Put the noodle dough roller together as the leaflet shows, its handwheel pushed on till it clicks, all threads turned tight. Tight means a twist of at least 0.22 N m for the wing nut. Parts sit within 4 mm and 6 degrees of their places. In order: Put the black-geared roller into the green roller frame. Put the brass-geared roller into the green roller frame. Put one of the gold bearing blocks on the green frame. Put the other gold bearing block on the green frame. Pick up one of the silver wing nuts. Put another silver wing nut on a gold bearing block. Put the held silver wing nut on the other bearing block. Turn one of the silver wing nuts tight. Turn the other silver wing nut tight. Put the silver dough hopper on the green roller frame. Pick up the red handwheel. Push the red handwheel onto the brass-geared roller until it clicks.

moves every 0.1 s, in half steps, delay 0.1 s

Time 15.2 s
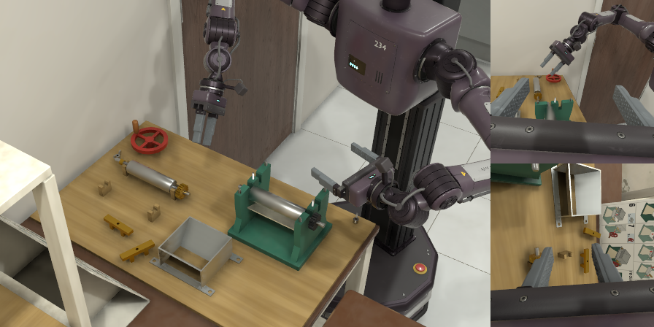C543 R476809600483574435459435436049e494740719 L554768541438507578578494562110e659771539

R430560542516496480500
R432562542516498482500
R430562542514498484500
R434562542514498484500
R438560540514500484500
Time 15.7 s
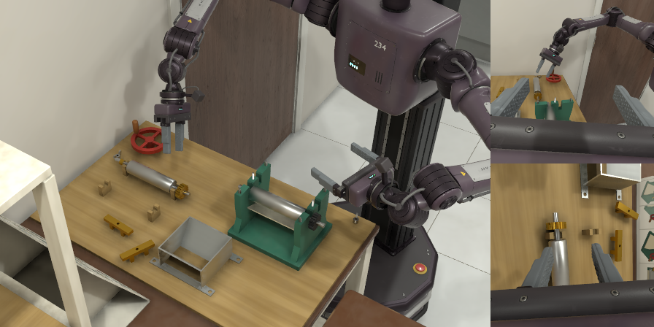C543 R456826611501584446452453426049e491744712 L554768541438507578578494562110e659771539

R446550534512502488500
R460538526508500492500
R478522516504500496500
R492508508
hold
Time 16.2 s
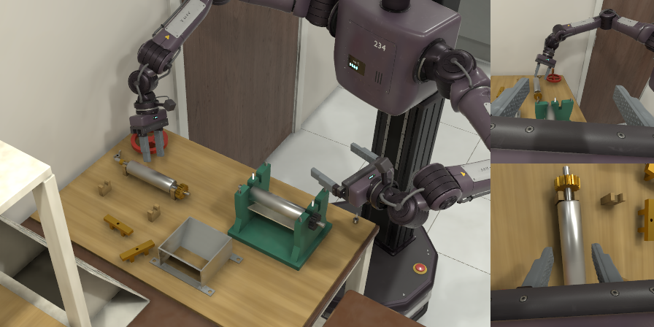C543 R443838618511588454448465422049e489748701 L554768541438507578578494562110e659771539

hold
hold
R502514494502500500500
R504532486
R508548478
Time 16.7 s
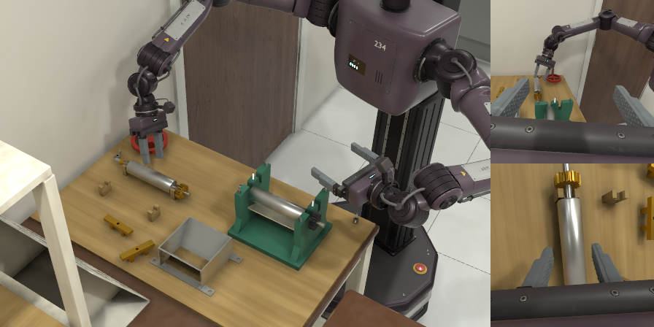C543 R442841618511588455448466422049e488748700 L554768541438507578578495562110e659771539

R508556474500500500500
R506548476
R506534484
R504516492
hold
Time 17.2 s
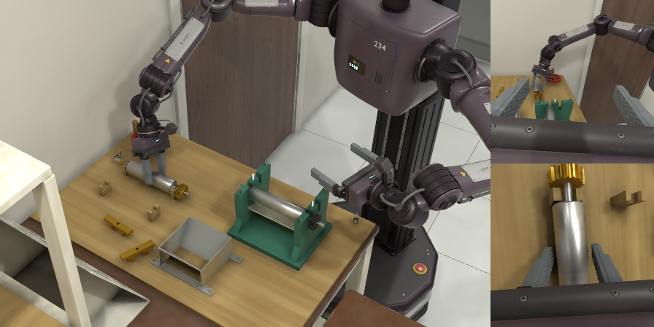C543 R444853612511589455448467421049e487755692 L554768541438507578578494562110e659771539

R502498502
R502498502500500500460
R502498502500500500460
R502498502500500500460
R502498502500500500460
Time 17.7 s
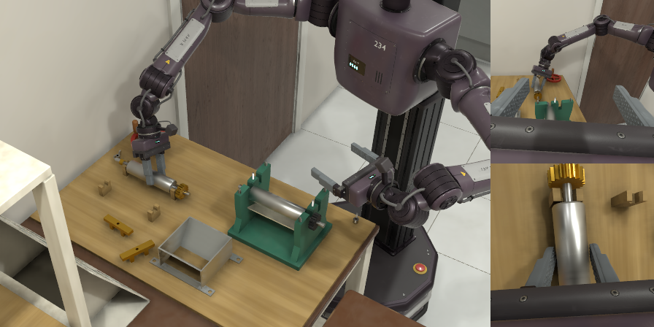C543 R444853611511589455448466422039e487756692 L554768541438507578578494562110e659771539

R502498504500500500490
R502498504500500500490
R502498504500500500490
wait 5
R502480504
R502456504
R504428500
R512410498496500502500
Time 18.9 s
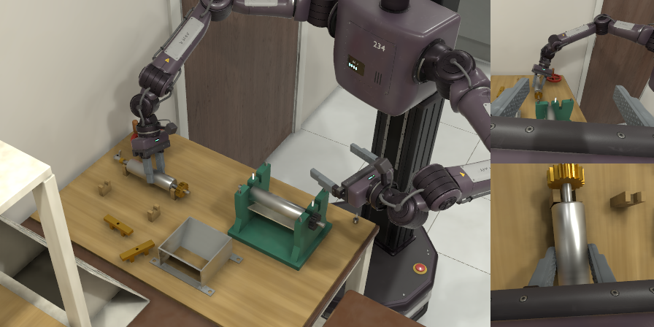C543 R444851612511589456448468421039e487754693 L554768541438507578578494562110e659771539

R534404498492502502500e508454538
R560410496488502500500
R580422494486502500500
R590432492484502500500
R592436492484502500500
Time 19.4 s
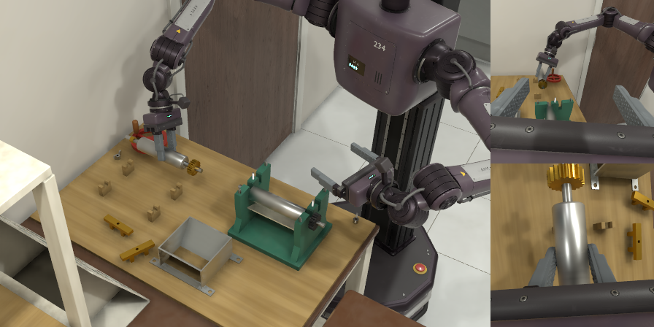C543 R456829611510586449446461425039e490744708 L554768541438507578578494562110e659771539

R592436490484502500500
R592436486484500500500
R590438482484498502500
R588436476484498506500
R588438472484498508500
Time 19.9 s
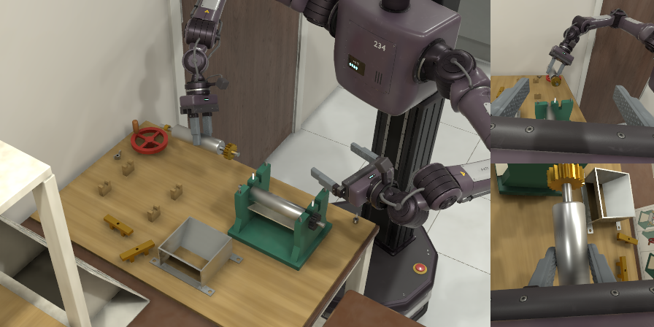C543 R480814607508577437446451432039e495745723 L554768541438507578578494562110e659771539

R586438466484496512500e502484496
R582440460484494514500e498476482
R584450454484494516500e492476466
R584466448484496516500e488476448
R584486444482498516500e486476430
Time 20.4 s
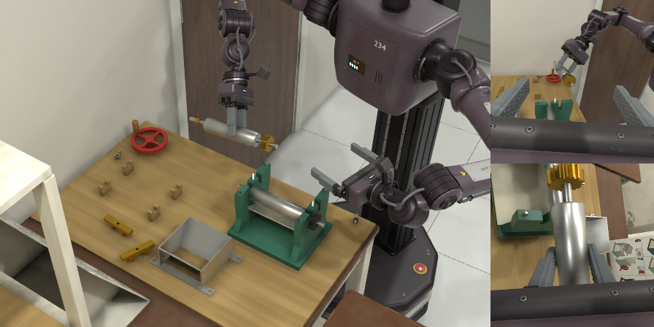C543 R503799596502568427454436439039e495741721 L554768541438507578578494562110e659770539

R582504442482500518500
R578522442484500518500
R574532442484502516500
R566540446486504516500
R558540452488504514500e505518378
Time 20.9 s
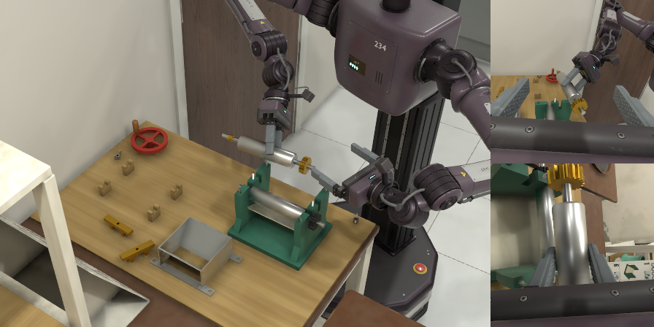C543 R525803579491556418465421450039e491737696 L554768541438507578578494562110e659771539

R546534464490504510500
R530524476492504508500
R512510492
R502500502498500502500
hold
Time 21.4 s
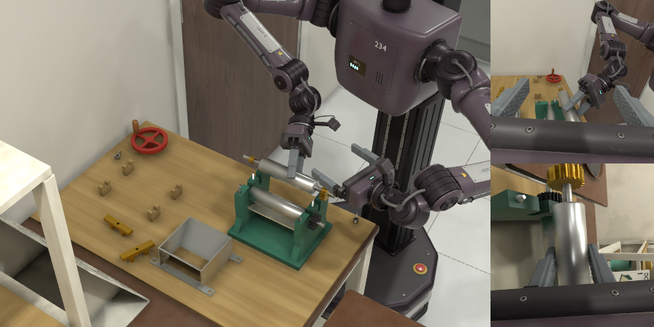C543 R536812569484549414471415457039e492742674 L555768541438507578578494562110e659771539

hold
hold
L502498504
R500502504498500502500
R498520502
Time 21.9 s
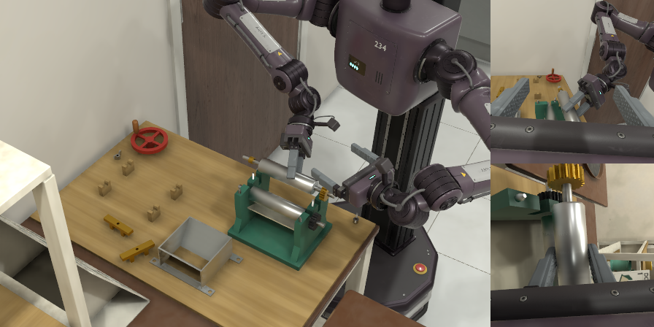C543 R536812569484549414471415457039e492742674 L554768541438507578578494562110e659770539

R498536502498500502500
R498542502
R500540504
R500532506
R500528506
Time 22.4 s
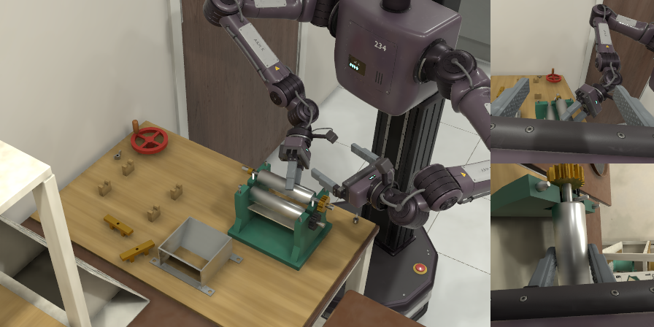C543 R536823568484548414472414457039e492746670 L554768541438507578578494562110e659770539

R500522502498500502500
R500512504
R500500504
hold
hold
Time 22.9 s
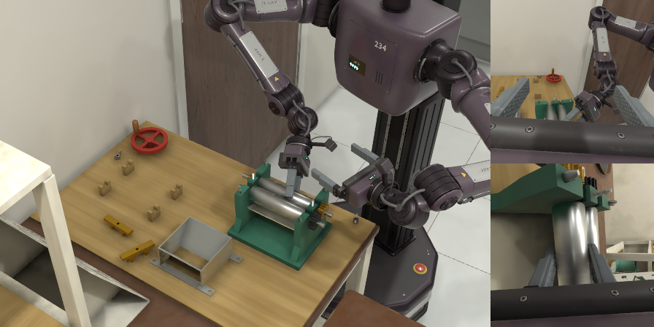C543 R535829569484548414472414458039e493748667 L554768541438507578578494562110e659770539

R500498502500502500510
hold
hold
hold
hold
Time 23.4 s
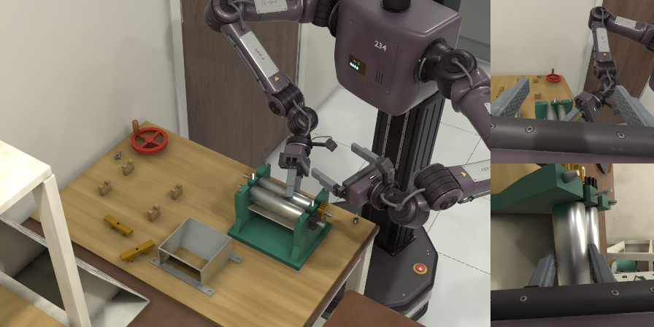C543 R535828568483548414472414458046e493749667 L555768541438507578578494562110e659770539

hold
R502500508
R504492520
R504480536
R500464554504500498500
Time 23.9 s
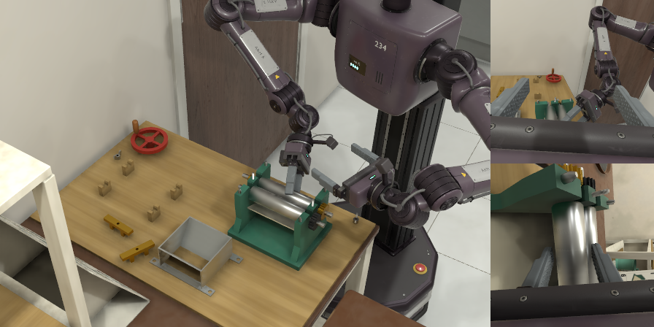C543 R536827571483548414472414458049e493748668 L554768541438507578578494562110e659770539

R492448562506500496485e486464576
R470436552512500492500e492454590
R450430536518500488500e500450594
R436428530522502484500e510448590
R432430532522504484500
